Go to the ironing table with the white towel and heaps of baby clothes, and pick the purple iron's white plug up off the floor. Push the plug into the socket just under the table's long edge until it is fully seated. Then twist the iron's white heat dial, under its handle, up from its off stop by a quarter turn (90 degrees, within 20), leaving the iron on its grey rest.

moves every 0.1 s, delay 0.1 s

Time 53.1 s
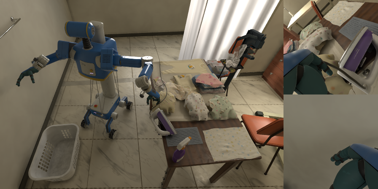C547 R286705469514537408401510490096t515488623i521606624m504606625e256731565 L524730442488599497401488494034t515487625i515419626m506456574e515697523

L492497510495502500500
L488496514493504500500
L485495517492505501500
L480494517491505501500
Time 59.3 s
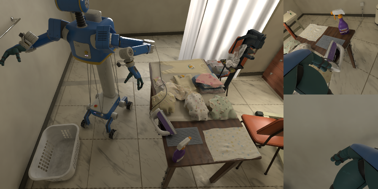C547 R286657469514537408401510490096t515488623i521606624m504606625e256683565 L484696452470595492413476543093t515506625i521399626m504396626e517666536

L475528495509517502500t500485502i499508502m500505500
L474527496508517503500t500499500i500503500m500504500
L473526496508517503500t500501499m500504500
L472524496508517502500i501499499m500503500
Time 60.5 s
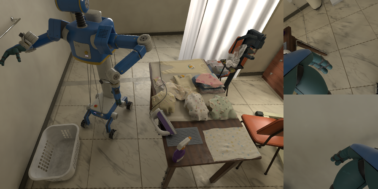C547 R286657469513537408401510490096t515488623i521606624m504606625e256683564 L453725449479588543459452578082t516501625i521404626m504405626e508643506

L485509501503509501500t500487501i500509501m500505500
L482510501503512500500t500499500i500503500m500501500
L476512501504515500500t500491500i500507500m500504499
L471514501504518500500t499504499i500499499m500500499
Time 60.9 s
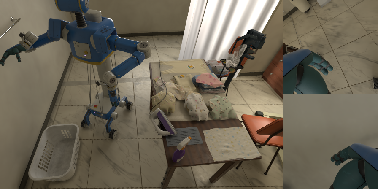C547 R286657470513537408401510490096t515488623i521606624m504606625e256683564 L445730449486585551473448581070t516494625i521410626m504409625e506660498

L470514501504519500500t500495500i500503500m500503500
L471513502504519500500t500504499i500499499m500500501
L471512503505519499500i500499500
L472511503504519499500t500503499i500499500m500501500
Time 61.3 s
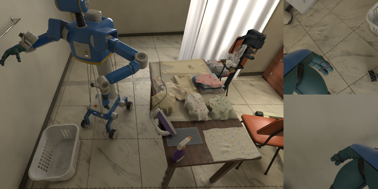C547 R286657469513537408401510490096t515488623i521606624m504606625e256683564 L435735450499582557492443582066t515493625i521412625m504411625e501672492

L473511502504519499500m500501500
L474510502504519499500t500497500i500503500
L475509502503519498500t500499500i500501500m500501500
L476508503503519498500t500496500i500501500
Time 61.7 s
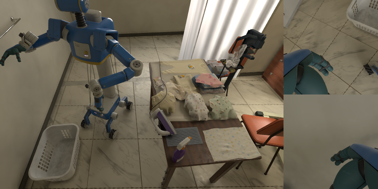C547 R286657469513537408401510490096t515488623i521606624m504606625e256683564 L424740450517578560513438577069t515495624i521411625m504411626e492682483

L476508503503519498500t500499500m500501500
L477508503503519498500i500501500m500501500
L478508503503519497500m500501500
L480507502503518497500
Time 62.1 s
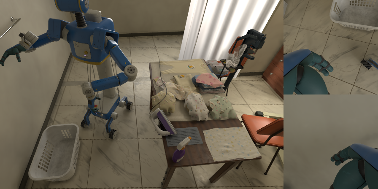C547 R286657469513537408401510490096t515488623i521606624m504606625e256683565 L414745451538574556533433567066t515493624i521412625m504412626e479689475

L480506502503518497500
L481505501503519497500
L482505501502519496500
L484504501502518496500
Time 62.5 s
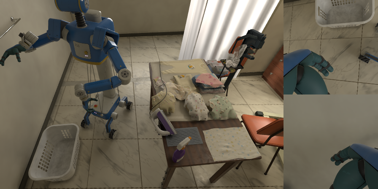C547 R286657469513537408401510490096t515488623i521606624m504606625e256683565 L408747451553570548544429555065t515493624i521413625m504413625e471691471

L486504501502516496500
L488503501502514497500
L491502501501512498500
L493501501501509498500
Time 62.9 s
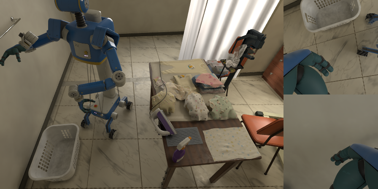C547 R286657469514537408401510490096t515488623i521606624m504606625e256683565 L402749451566565536551425541065t515493624i521413625m504413625e462692467

L495501501501506499500
hold
L499499501500501500500
hold
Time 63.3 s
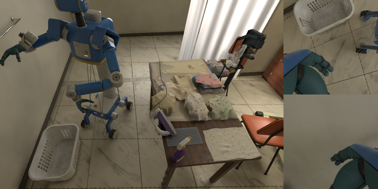C547 R286657469514537408401510490096t515488623i521606624m504606625e256683565 L400750451571564530554423535065t515493624i521413625m504413625e458693466

hold
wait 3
L502499501
hold
hold
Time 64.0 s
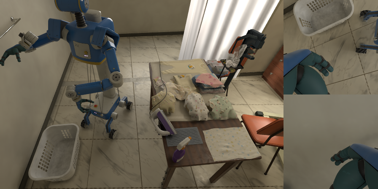C547 R286657469514537408401510490096t515488623i521606624m504606625e256683565 L400750451571563530554423535065t515493624i521413625m504413625e458693466

hold
B500502504
B499508516
B497516533
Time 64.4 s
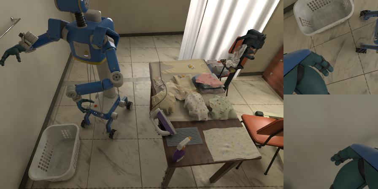C547 R287657468515536408401511488096t515488623i521606624m504606625e257683562 L403750451571563532553423536065t515493624i521413625m504413625e461693467

B495524549
B493530561
B492533566
B492533568
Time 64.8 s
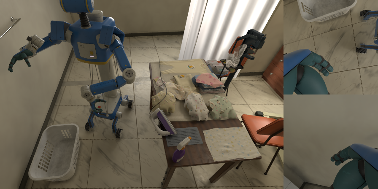C547 R314657453528537411404511474096t515488623i521606624m504606625e268683544 L430750452566563541547423543065t515493624i521413625m504413625e482692475

B493529563
B495523551
B497517537
B499508519
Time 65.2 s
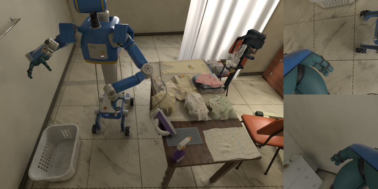C547 R350657440542537417410510458096t515488623i521606624m504606625e288683522 L464750459557564552540424551065t515493624i521413625m504413625e511693491

B504502507
B516499507
B531498513
B544498519
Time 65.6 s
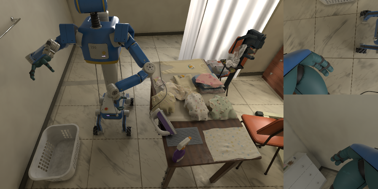C547 R353656433546536419411510455096t515488623i521606624m504606625e292683510 L467749456556564553537424553065t515493624i521413625m504413625e516693490

B553499523
B559499526
B562498527
B559498526
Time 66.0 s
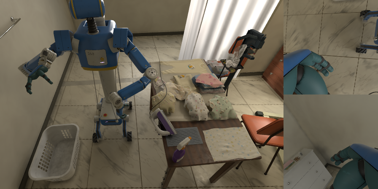C547 R362657406551537422415511449096t515488623i521606624m504606625e295683485 L474750437552563557534423554065t515493624i521413625m504413625e519693478

B553498524
B544498520
B531498514
B516499507
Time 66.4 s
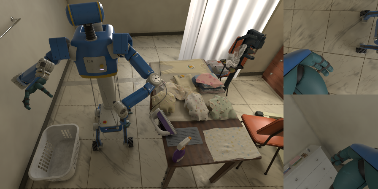C547 R372658382556537426418511444096t515488623i521606624m504606625e300683454 L481750420548563561530423556065t515493624i521413625m504413625e525693463

hold
hold
hold
hold
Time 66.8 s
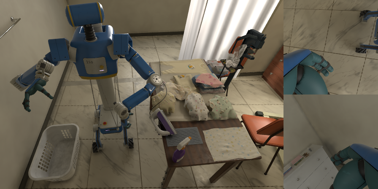C547 R373657381556536426418510443096t515488623i521606624m504606625e301683449 L482750420548564561530423557065t515493624i521413625m504413626e526693461

hold
hold
hold
hold
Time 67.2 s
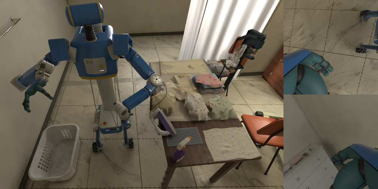C547 R373657380556537426418511443096t515488623i521606624m504606625e301683449 L482750419548563561530423557065t515493624i521413625m504413625e525693461

L504500500501504499500i500501500m500501500
L509502497503508497500t500499500i500501500m500500499
L514503495504512496500t500493500i500504500m500502500
L516504495505515495500t500497500m500503500
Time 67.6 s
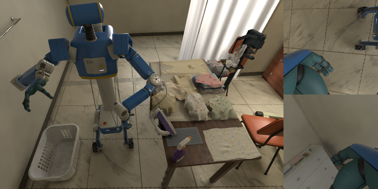C547 R373657380556537426418510443096t515488623i521606624m504606625e301683449 L485751418555560558533420551063t515491624i521414625m504413625e525692459

L518504495505517494500t500489500i500507500m500504500
L518504495505518494500t500499500i500502500
L519504495505518494500t500494500i500504500m500502500
L519505494506518494500t500502500i500501500m499500500
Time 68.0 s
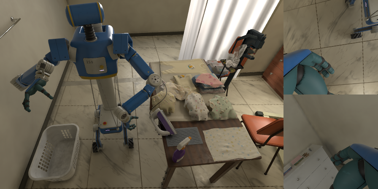C547 R373657380556537426418510443096t515488623i521606624m504606625e301683449 L492752415571552548536415538053t515485624i521419625m504417625e524690457

L520505494506517494500i501500500m500502500
L519505495505517495500t500501500i500501500m500500501
L517503496504516495500t500496500i500503500m500501500
L515503497504514496500t500499500i500501500m500503500
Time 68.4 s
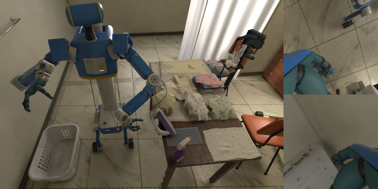C547 R373657380556537426418511443096t515488623i521606624m504606625e301683449 L501755412584542533537410522052t515486624i521420625m504418626e523688455

L511502498503510497500t500501500
L507501499502506498500i500499500m500502500
L503499500501503499500
L501499500
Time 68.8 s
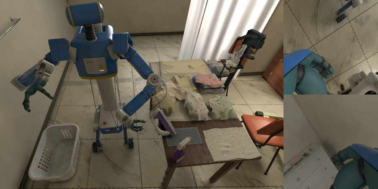C547 R373657380556537426418510443096t515488623i521606624m504606625e301683449 L505755410590537523535407514050t515486624i521421625m504421625e524687455

hold
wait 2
L507501503
L515505504
L522508506
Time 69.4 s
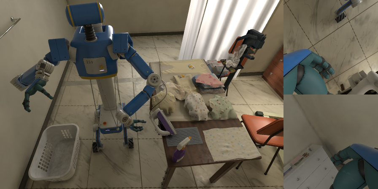C547 R373657380556537426418511443096t515488623i521606624m504606625e301683449 L507756410590537523535407514050t515486624i521421625m504421625e525687456

L525509507
L526510507
L525509506t500499500i500501500
L523508506i500501500m500501500
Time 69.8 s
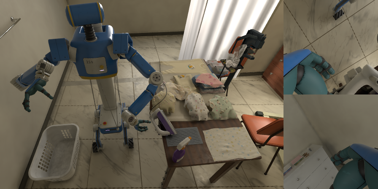C547 R373657380556537426418510443096t515488623i521606624m504606625e301683449 L515760412590537523535407514050t515486624i521421625m504421625e528687460

L520507506
L516506505t500499500
L514505505i500501500
L514504504t500495500i500504500m500502500
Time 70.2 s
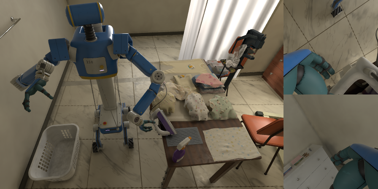C547 R373657380556537426418510443096t515488623i521606624m504606625e301683449 L524764414590537523535407514049t515485624i521422625m504421625e532687464

L513504504t500499500i500501500m500501500
L510503503
L506502503
Li500499500
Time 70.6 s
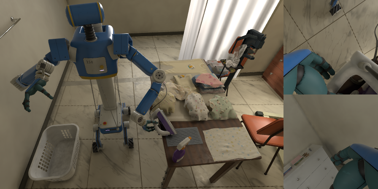C547 R373657380556537426418510443096t515488623i521606624m504606625e301683449 L529766415590537523535407514046t515483624i521423625m504423625e533687466

hold
hold
Lt500495500i500505500m500505500
hold
Lt500495500i500505500m500505500
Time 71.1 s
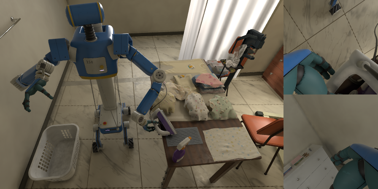C547 R373657380556537426418510443096t515488623i521606624m504606625e301683449 L529766416590537523535407514042t515482624i521425626m504425625e533687466

Lt500496500i500505500m500505500
Lt500496500i500505500m500505500
Lt500496500i500505500m500505500
Lt500496500i500506500m500500499
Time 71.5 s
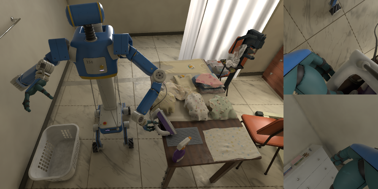C547 R373657380556537426418510443096t515488623i521606624m504606625e301683449 L529766416590537523535407514032t516477624i521431626m504430625e533687466

Lt500496500i500501500m500499500
Lt501485496i499511497m500506498
Lt503469488i499521492m500513496
Lt505458479i499530486m501517493
Lt504461481i499530487
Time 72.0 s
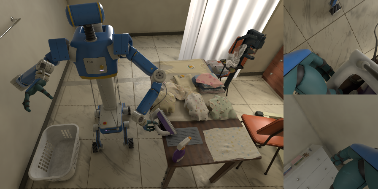C547 R373657380556537426418510443096t515488623i521606624m504606625e301683449 L529766416590537523535407514025t516472624i521433625m504431625e533687466

Li499531487m501518494
hold
Lm500518493
hold
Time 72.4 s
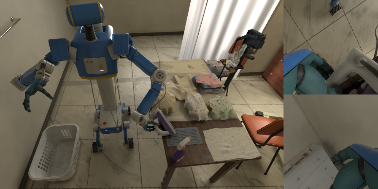C547 R373657380556537426418510443096t515488623i521606624m504606625e301683449 L529766416590538523536408514022t517469623i522433625m505431625e533687466

hold
hold
hold
L499495501
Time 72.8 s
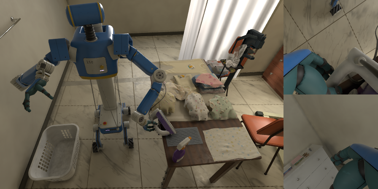C547 R373657380556537426418510443096t515488623i521606624m504606625e301683449 L529766416590538523536408514022t517469623i523433626m504431625e534686466

hold
L499495501
hold
hold
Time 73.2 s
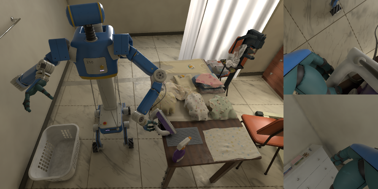C547 R373657380556537426418510443096t515488623i521606624m504606625e301683449 L530766416589539523536408514022t517469623i523433626m504431625e534686467

Lt502465483i497531486m500519492
hold
hold
Lt502469486i500529487m502517493
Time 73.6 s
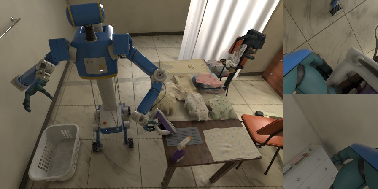C547 R373657380556537426418510443096t515488623i521606624m504606625e301683449 L530766416589539523536408514022t517469623i520433625m503431625e534686467

Lt502467485i500531487m502518493
Lt502465483i501532486
hold
Lt502466484i499530487m500517493
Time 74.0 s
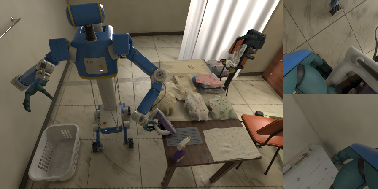C547 R373657380556537426418510443096t515488623i521606624m504606625e301683449 L530766416589538523536408514020t516468622i521435625m505433625e534686467

hold
hold
hold
hold
